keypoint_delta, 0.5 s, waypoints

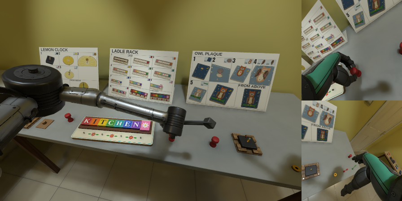R 474 225 183, 0 100 -1, 84 1 54, 96, tips 15 -12 123, 21 106 124, 4 106 125, -13 107 122, -28 104 102. L 79 443 320, 1 100 0, -7 0 -100, 19, tips 15 -30 124, 24 -65 125, 6 -63 125, -10 -40 61, -21 -40 55. Base. Head 11 32. Camera 495, -2 63 77, 100 3 0

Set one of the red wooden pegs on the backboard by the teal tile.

R500499500502501499500501502t500500500 L420440500509500516491500484t501486495i499509498m500506498r500499495l500500497 B500500500 E500500
